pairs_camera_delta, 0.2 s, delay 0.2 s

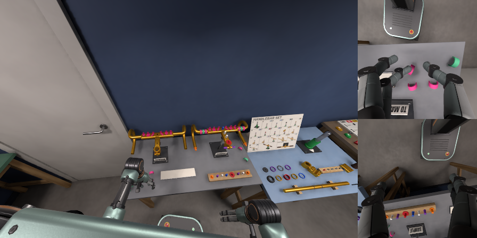R 285 479 578, -2 69 72, -100 -5 1, 126, tips 0 -75 146, 12 74 147, -12 74 147. L -208 413 735, 5 79 61, -100 4 2, 37, tips 0 20 146, 12 -48 147, -12 -19 147. Base. Head 6 47. Camera 1693, 0 -68 -73

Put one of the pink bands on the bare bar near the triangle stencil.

R: position x=+2 y=+0 z=+1 index index_x=+0 index_y=+0 index_z=+0 middle middle_x=+0 middle_y=+0 middle_z=+0 | L: position x=+8 y=-41 z=+57 rotation rx=+6.7 ry=-0.9 rz=+1.6 grip=+10 thumb thumb_x=+0 thumb_y=+12 thumb_z=+0 index index_x=+0 index_y=+17 index_z=-1 middle middle_x=+0 middle_y=-12 middle_z=+0 | base forward=+0 left=+0 turn_left=+0.0
